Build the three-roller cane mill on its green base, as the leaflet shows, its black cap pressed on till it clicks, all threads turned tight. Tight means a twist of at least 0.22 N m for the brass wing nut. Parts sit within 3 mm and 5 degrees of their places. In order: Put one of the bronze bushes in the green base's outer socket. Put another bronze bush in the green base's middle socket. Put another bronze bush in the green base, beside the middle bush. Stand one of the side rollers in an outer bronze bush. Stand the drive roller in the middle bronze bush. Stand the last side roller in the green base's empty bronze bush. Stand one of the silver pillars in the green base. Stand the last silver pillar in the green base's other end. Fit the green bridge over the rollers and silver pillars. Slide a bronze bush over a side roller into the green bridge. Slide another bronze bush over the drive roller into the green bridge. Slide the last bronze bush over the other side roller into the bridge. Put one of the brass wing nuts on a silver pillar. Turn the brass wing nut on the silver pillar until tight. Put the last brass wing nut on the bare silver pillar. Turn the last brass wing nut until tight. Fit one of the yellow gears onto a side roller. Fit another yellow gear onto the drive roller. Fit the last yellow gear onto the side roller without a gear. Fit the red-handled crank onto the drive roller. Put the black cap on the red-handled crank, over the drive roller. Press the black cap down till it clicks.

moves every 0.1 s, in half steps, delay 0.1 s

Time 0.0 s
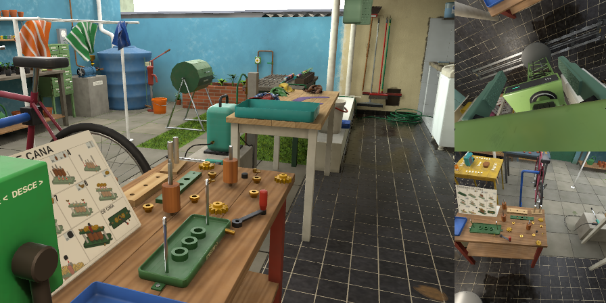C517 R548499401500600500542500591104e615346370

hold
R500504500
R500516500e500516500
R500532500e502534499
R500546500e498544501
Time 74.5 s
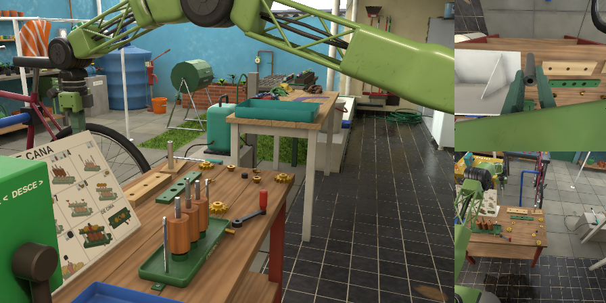C517 R393579529500600500507500600021e494484483

hold
R500482500
R500460500
R502428496
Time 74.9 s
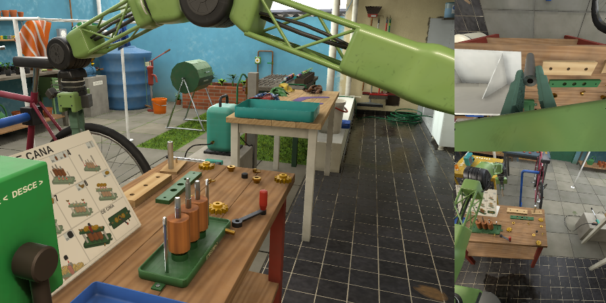C517 R393577529500600500507500600021e495482482

R506406491
R515392483
R523394473
R533406459500498500500
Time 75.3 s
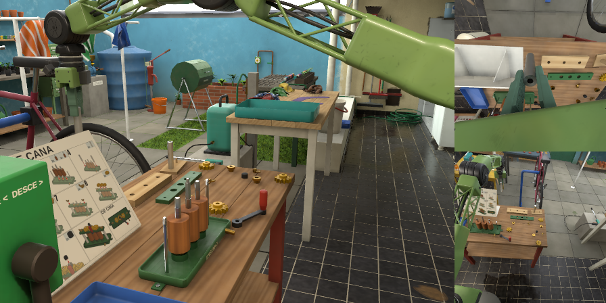C517 R395557526500600500507500600021e500468479

R545418444500494500500
R556440429499486498500
R564466419499480498500
R568492414499478498500
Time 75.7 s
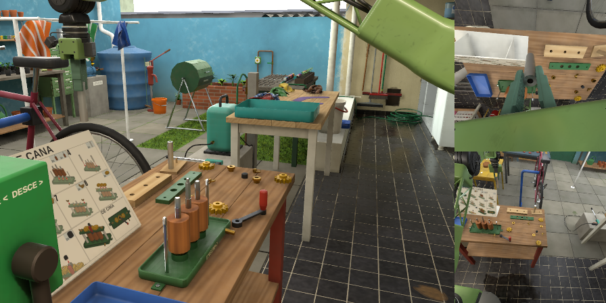C517 R406542513500600500499500600021e510445469

R572506414500478500500
R568520414500480500500
R567530417499484498500
R566534418499484498500
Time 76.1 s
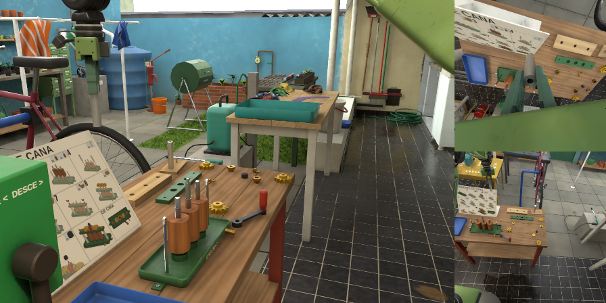C517 R421544495499600501484499599021e520429458

R567536417499484498500
R567536417499484498500
R566536418499484498500
R566536418500484500500
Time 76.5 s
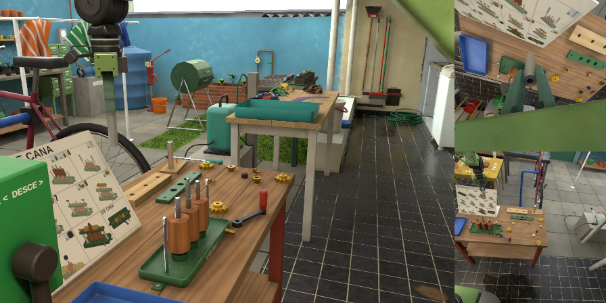C517 R435552477500600500472500596021e526420449

R567536417500486500500
R567536417499486498500
R566536418499484498500
R566536418499484498500
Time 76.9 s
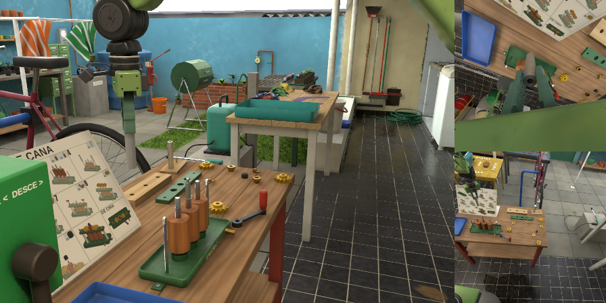C517 R450561459500600500461500592021e530414440

R564534419499484498500
R559532430500486500500
R546530443500488500500
R529526464
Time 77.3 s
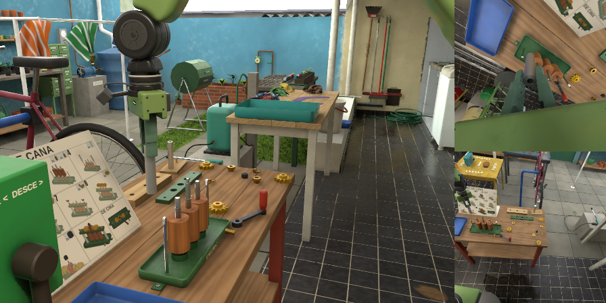C517 R463568443500600500451499587021e531412431

R513524484499498498500
R504516495
hold
hold
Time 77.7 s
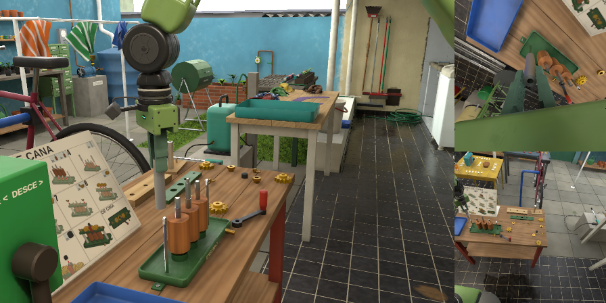C517 R466572439500600500449500586021e530413430

hold
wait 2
R501498502
R501498504
hold
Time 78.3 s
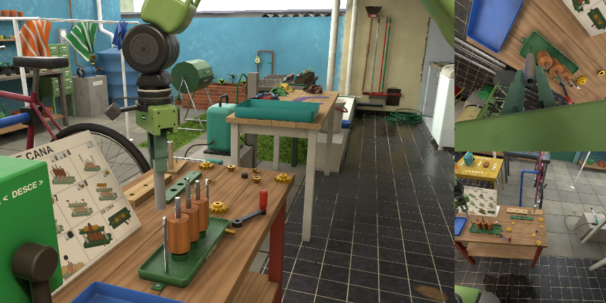C517 R466572439500600500449500586021e530413431

R500500500
hold
hold
hold
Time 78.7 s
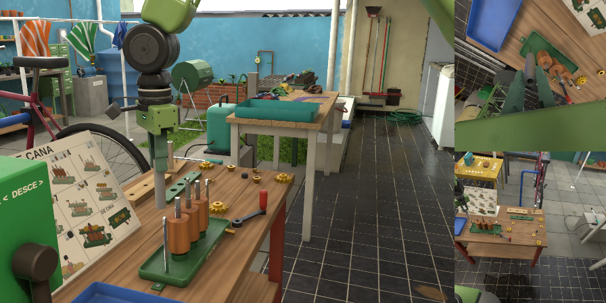C517 R466572440500600500450500586021e530413431

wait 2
R504514502
R508526504
R508530504
R506526501
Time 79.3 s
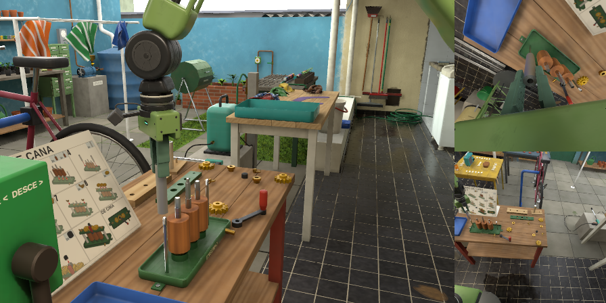C517 R467577440500600500450500586021e527415432

R503528501
R498536501
R498554501
R500572500
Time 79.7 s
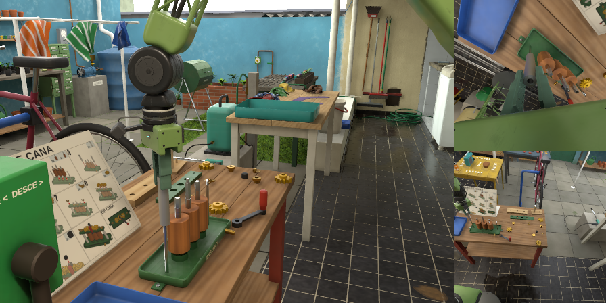C517 R468585440500600500450500586021e522420433

R500584500
R500586500
R500582500
R500574500
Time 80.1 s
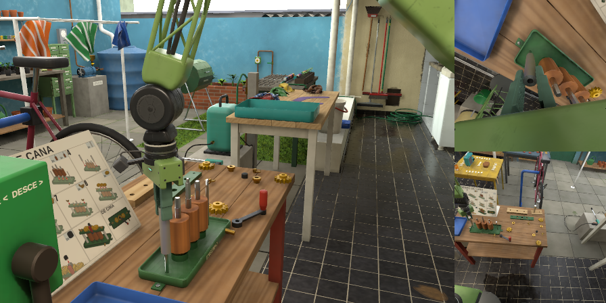C517 R468604440500600500450500586021e510433434

R500554500
R500532500
R500514500
hold
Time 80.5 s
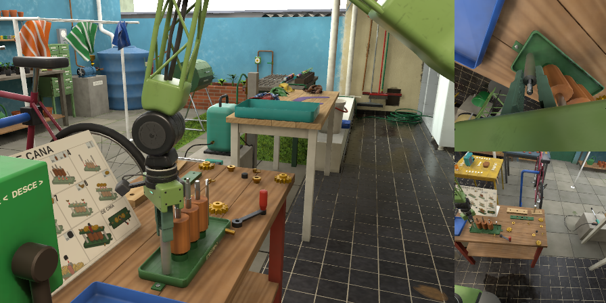C517 R468612440500600500450500586021e505439435

hold
R500500500500500500510
R500500500500500500508
hold
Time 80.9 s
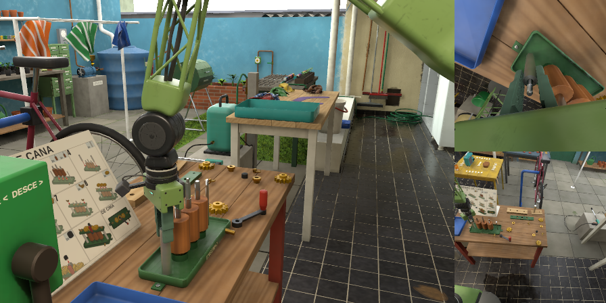C517 R468612440500600500450500586029e505439435

hold
R500492500
R500478500
R501452502
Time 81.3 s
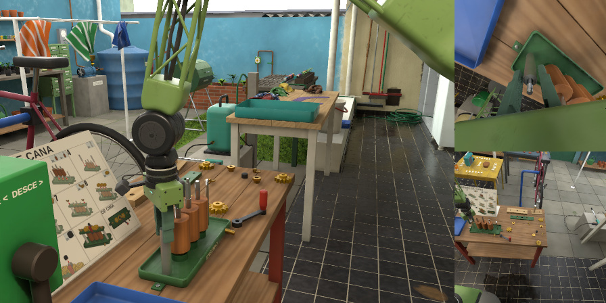C517 R467610440500600500450500586029e506438435

R502422506
R498412518
R495420537500502500500
R492444560500504500511
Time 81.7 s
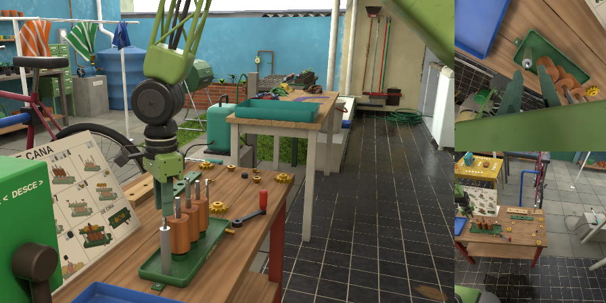C517 R467593445500600500450500587029e517426436

R490466583500508500500
R487486597500510500500
R486500605500510500500
R487506607500510500500
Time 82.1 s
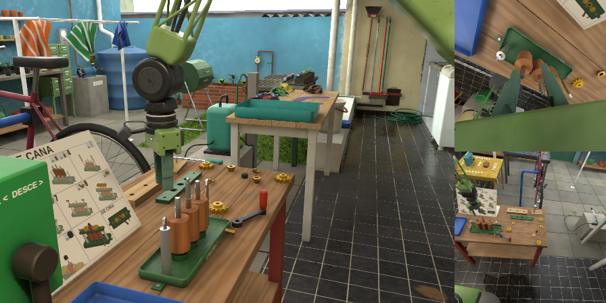C517 R465588464500600500456500590040e521425449

R487506607500510500500
R487506604500508500500
R487506604503508501500
R487508607503510501500
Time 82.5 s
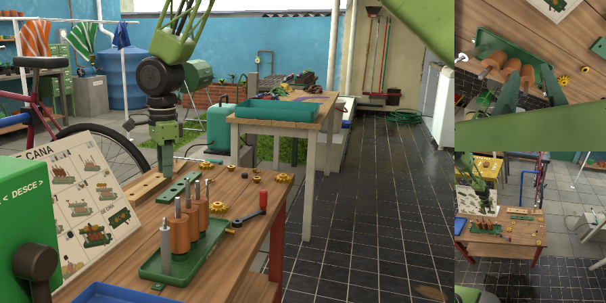C517 R462590487500600500462500592040e521430464

R487506607500510500500
R487506607500510500500
R487506607501508502500
R486506605501508502500
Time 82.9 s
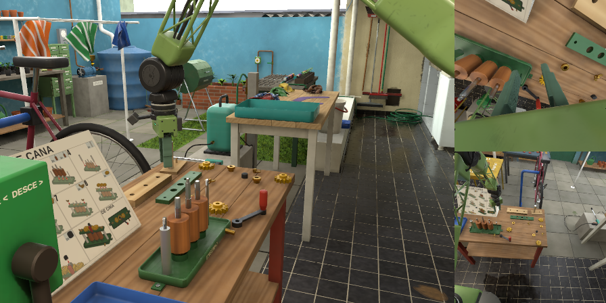C517 R459591511500600500469500595040e522436478

R488506606500510500500
R486506605502510499500
R487506607503510501500
R486506605501508502500
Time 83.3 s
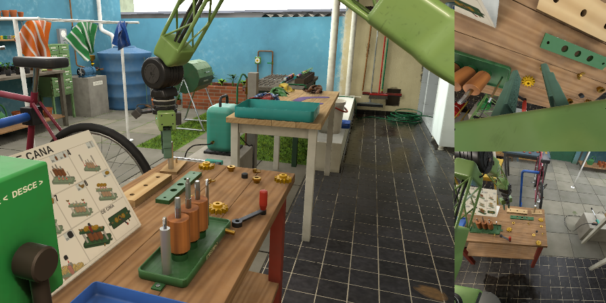C517 R456592534500600500476500597040e522445491

R488508606500508500500
R487506607500510500500
R486506605501510502500
R486506605501510502500
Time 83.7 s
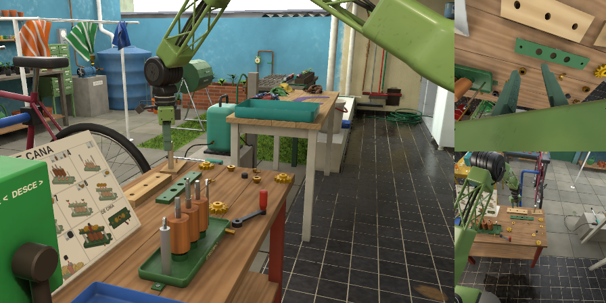C517 R453593557500600499482501598040e523455504

R487506604501510502500
R487506607501508502500
R487506607502508499500
R486508605502510499500
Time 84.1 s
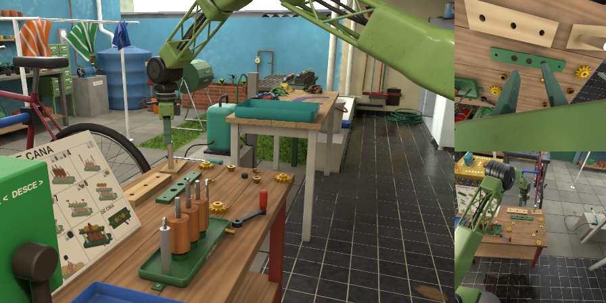C517 R450594580500600500489501599040e523469517

R486508605501510502500
R488506606501508502500
R488508606501508502500
R487510593501508502500
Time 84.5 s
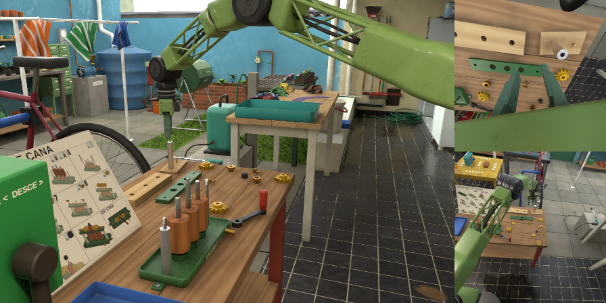C517 R447596603500600499496501600040e524488529

R490510576500508500500
R493514550
R495522525503502501500
R498518508
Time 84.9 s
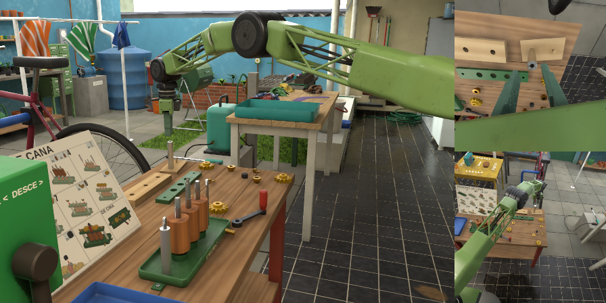C517 R445599615500600500500500600040e524505535

hold
R498504501
hold
hold
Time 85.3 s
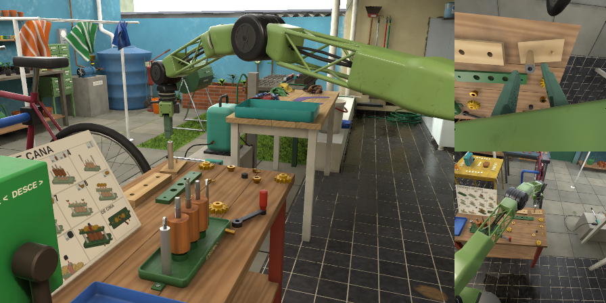C517 R445600615500600500500500600040e523506535

R503512501
R504526499
R504542499
R503548501
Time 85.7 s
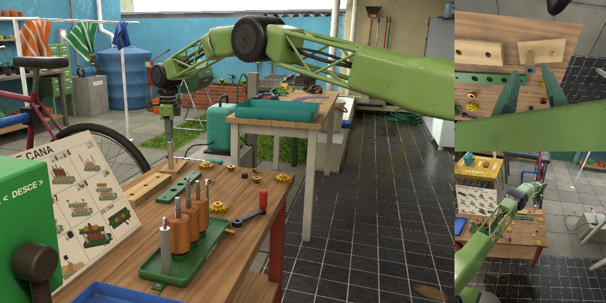C517 R446605615500600500500500600040e523508536

R503542501
R502528499
R500512500
hold
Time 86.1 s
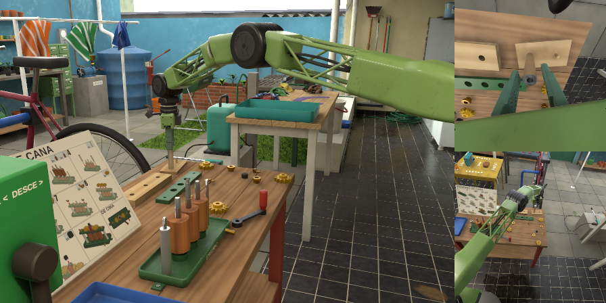C517 R446612615500600500500500600040e523511536

hold
R500500500500500500460
R500500500
hold
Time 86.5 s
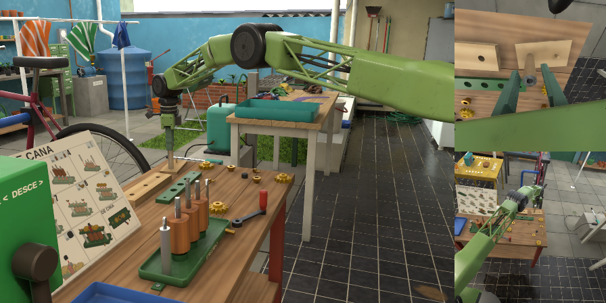C517 R446612615500600500500500600030e523511537

hold
hold
hold
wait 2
R500484500
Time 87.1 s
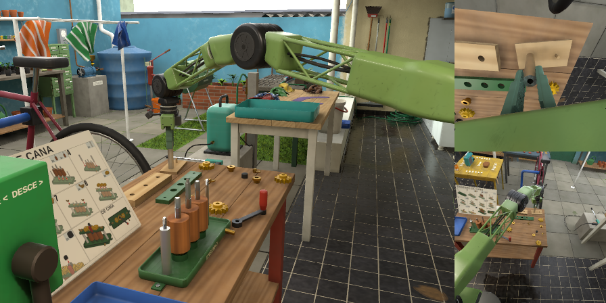C517 R446612615500600500500500600021e523511537

R500464500
R502444496
R504436488
R510438467500496500500
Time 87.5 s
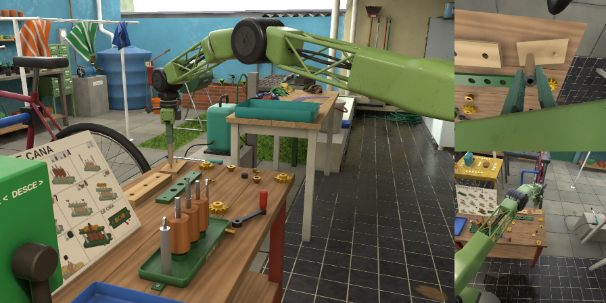C517 R447604614500600500500500600021e524503535

R517446446500492500500
R526460423499490498500
R530468408499488498500
R532472400499488498500
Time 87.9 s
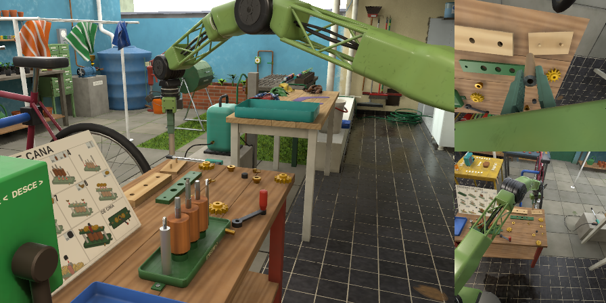C517 R451593601500600501494499600021e526478526

R532470400499488498500
R532472400497488499500
R532474400498488501500
R533474401500488500500
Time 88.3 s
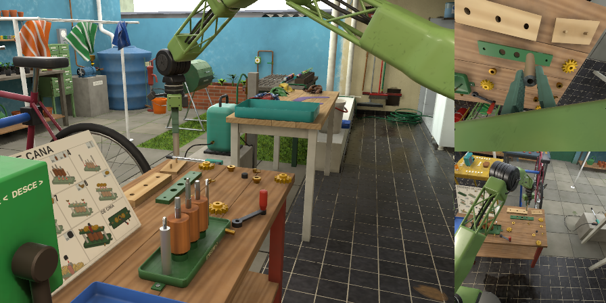C517 R458587580500600500485500599021e530457514

R533472401499486498500
R532472400499486498500
R533472401499488498500
R532472400499488498500
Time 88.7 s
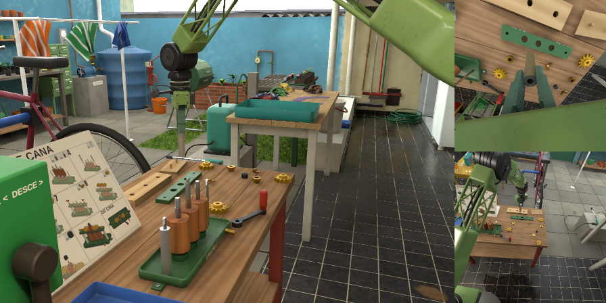C517 R465582558499600501475499597021e533440501

R530474401499488498500
R530474401497488499500
R531474402498488501500
R533472401500486500500
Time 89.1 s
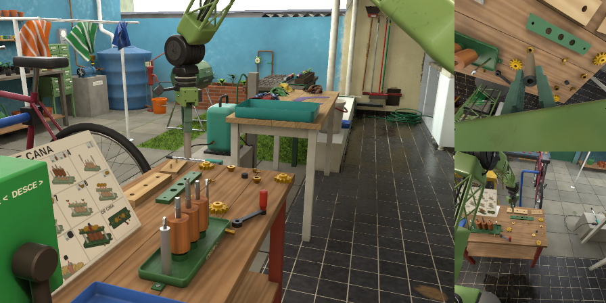C517 R472576536500600500466500594021e537427489

R532472400499486498500
R530472401499488498500
R531474402499488498500
R531474405500488500500
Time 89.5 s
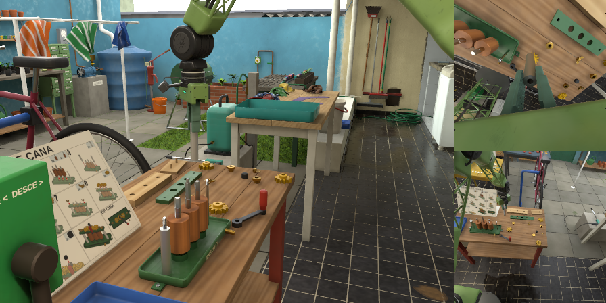C517 R480570515500600500457500590021e542416475

R529480414500490500500
R522496432499492498500
R515514454499494498500
R506526477
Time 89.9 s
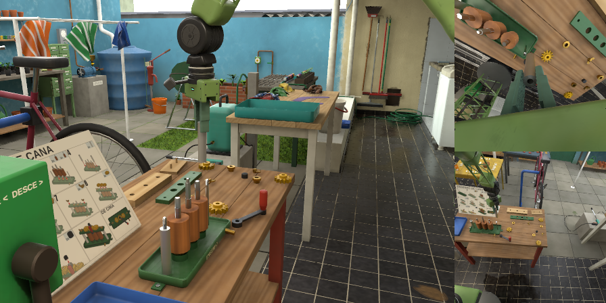C517 R485568498500600501451500587021e544410466

R503526491
R501516497
hold
hold
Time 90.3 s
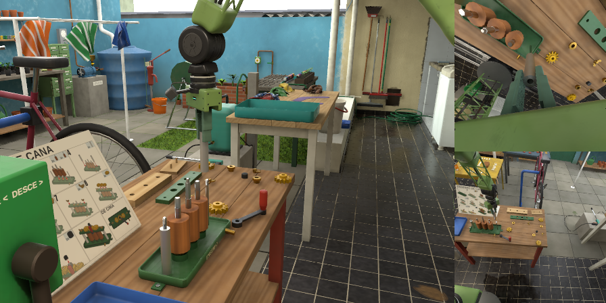C517 R486572496500600500450500587021e542412467

hold
hold
hold
R505512504
R509526506
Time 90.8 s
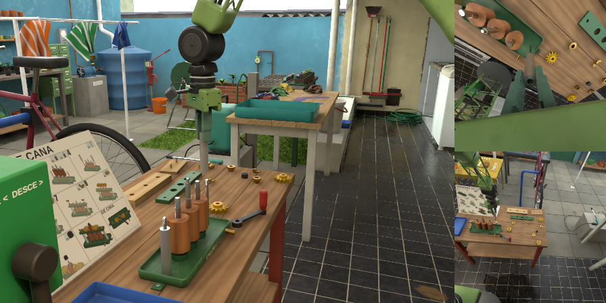C517 R486572496500600500450500587021e542413467

R509530506
R505526504
R503526501
R502536499
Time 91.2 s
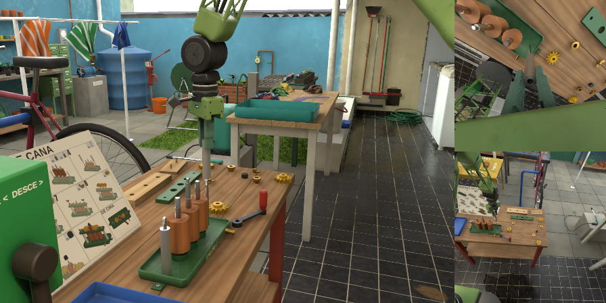C517 R487579497500600500450500587021e538416470

R500556500
R500574500
R500584500
R500584500
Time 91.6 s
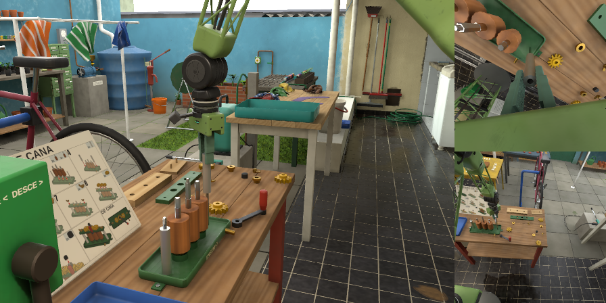C517 R487592497500600500450500587021e530426474

R500582500
R500574500
R500554500
R500532500
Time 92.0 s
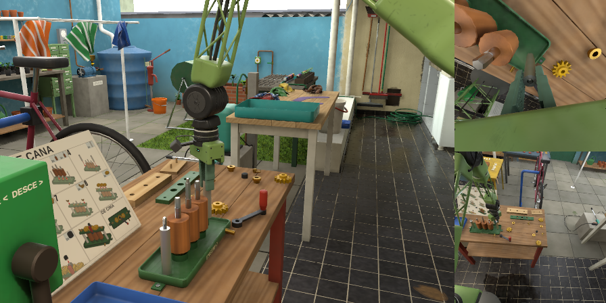C517 R487609497500600500450500587021e521438479

R500514500
hold
hold
R500500500500498500510
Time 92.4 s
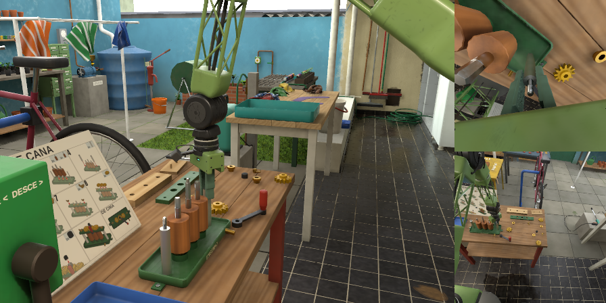C517 R487612497500600500450500587021e520439479

R500500500500500500508
hold
hold
R500498500
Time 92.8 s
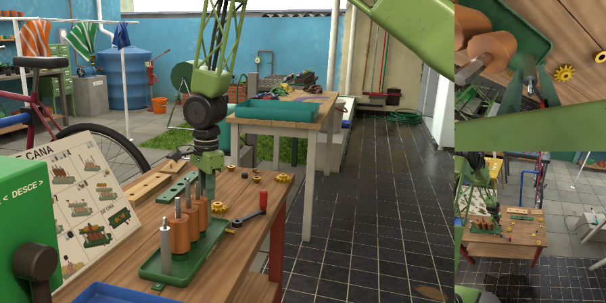C517 R487612497500600500450500587029e520439479

R500482500
R501462502
R499434506
R496416512500498500500
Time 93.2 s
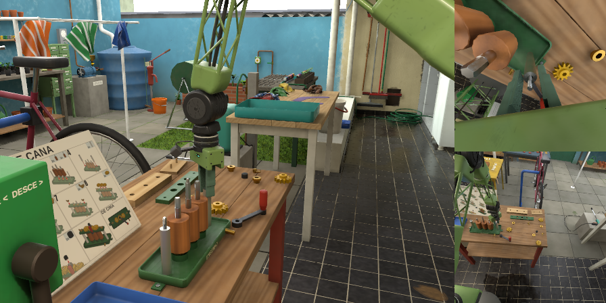C517 R488606497500600500450500587029e524433477

R490422528500494500500
R485448546500488500535
R474486570500480500500
R468510586500472500500
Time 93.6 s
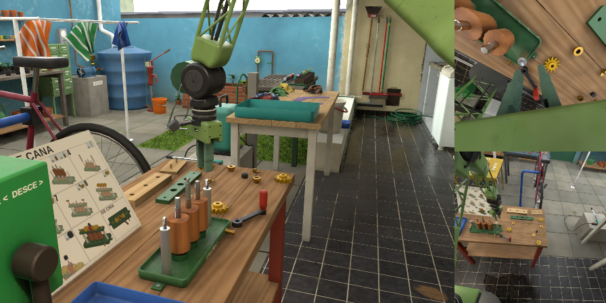C517 R485592505500600500445499583036e531427479

R465526595500470500500
R464536598500472500500
R462538599500474500500
R464540601500472500500
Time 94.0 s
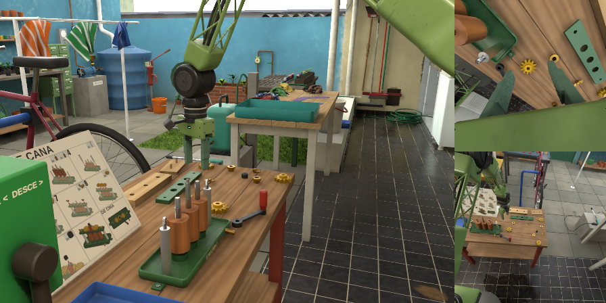C517 R477598525500600500428500569064e528439493

R464540598501472502500
R464538598501474502500
R462538599501474502500
R462540599501472502500
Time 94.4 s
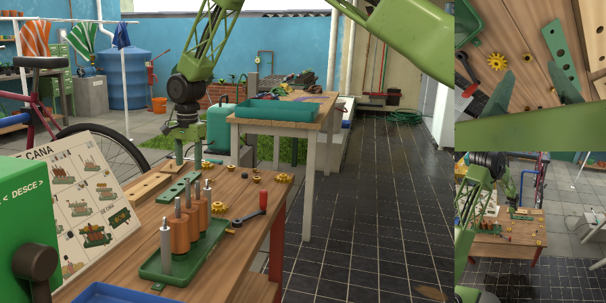C517 R469606547500600500415500553064e525454506

R464540598501472502500
R467542591501474502500
R475554571501480502500
R483562547502486499500
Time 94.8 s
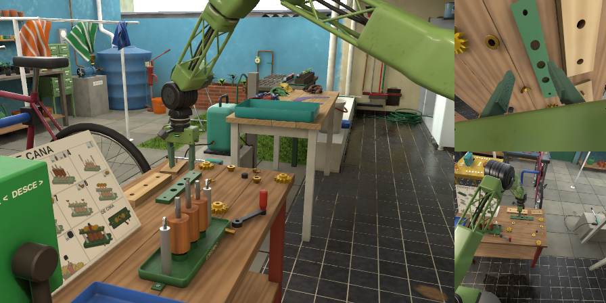C517 R462615567500600499406500535064e522471517

R489554524
R496538508
R500518500501500502500
hold
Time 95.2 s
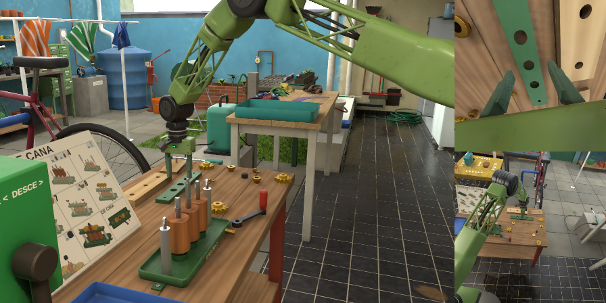C517 R460625572501600500405501531064e520479520

R500500500
hold
R500502500
R502518499
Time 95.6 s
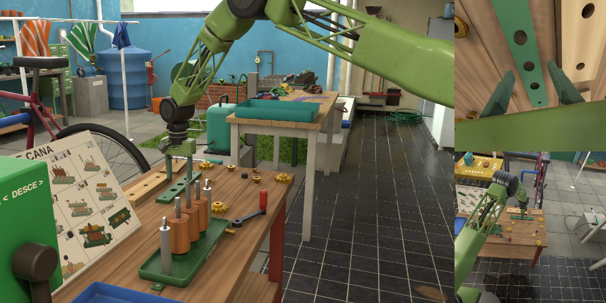C517 R460626572500600500405500531064e520479520

R503534498
R503538498
R502532499
R500518500
